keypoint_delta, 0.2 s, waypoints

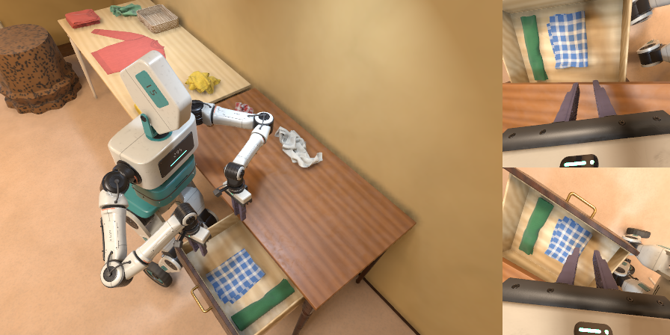R -161 1227 588, 11 99 -3, -87 11 49, 30. L -6 1227 755, 10 99 -13, -66 16 74, 30. Base. Camera 2118, 3 77 64, 100 -3 0

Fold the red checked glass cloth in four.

R500466486499501513492499501 L511466517494500505498504508 B500500500
